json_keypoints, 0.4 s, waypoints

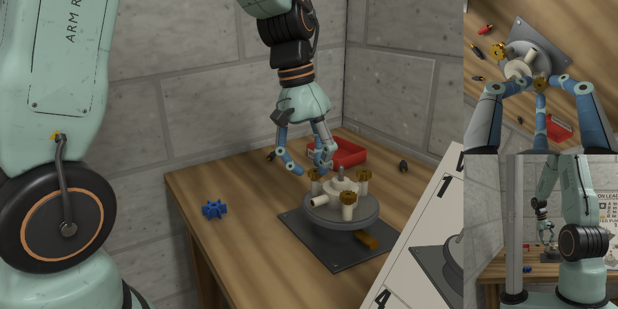R 359 162 119, 12 -16 -98, -26 95 -19, 32, tips 0 -24 146, 22 12 147, -20 12 146. Base. Camera 119 -375 421, 16 89 -42, 97 -21 -9
{"arm": {"points": [345.2, 181.6, 236.7, 366.1, 137.7, 123.9, 352.4, 187.2, 114.2], "thumb": [0.0, -24.0, 146.3], "index": [21.6, 12.1, 146.9], "middle": [-20.5, 11.7, 146.5]}, "base": [0.0, 0.0, 0.000]}

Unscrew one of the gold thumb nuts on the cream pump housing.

{"arm": {"points": [345.2, 180.8, 237.0, 343.3, 141.5, 120.7, 375.5, 182.9, 118.0], "thumb": [0.0, -23.6, 146.5], "index": [21.7, 12.2, 146.9], "middle": [-21.0, 11.9, 146.6]}, "base": [-0.2, -0.1, 0.000]}
